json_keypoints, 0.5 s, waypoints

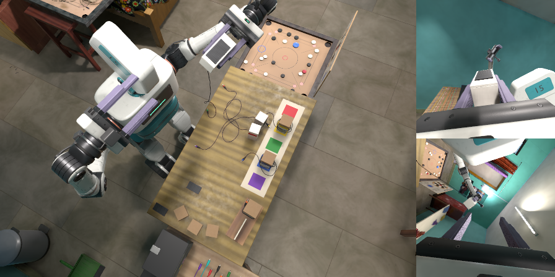R 331 -83 775, 0 100 0, -40 0 92, 84. L 370 152 690, 0 -100 0, -94 0 34, 49. Base. Camera 719 -214 1416, -26 20 -95, 77 64 -7
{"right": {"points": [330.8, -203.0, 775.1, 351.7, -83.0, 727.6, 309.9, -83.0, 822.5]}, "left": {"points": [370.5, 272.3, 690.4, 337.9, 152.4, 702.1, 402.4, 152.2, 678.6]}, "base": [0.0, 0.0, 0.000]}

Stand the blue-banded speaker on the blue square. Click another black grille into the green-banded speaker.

{"right": {"points": [330.8, -204.3, 775.1, 351.7, -84.1, 728.0, 310.0, -84.4, 823.0]}, "left": {"points": [370.4, 272.2, 690.5, 342.6, 152.2, 700.5, 397.6, 152.1, 680.4]}, "base": [0.0, 0.1, 0.000]}
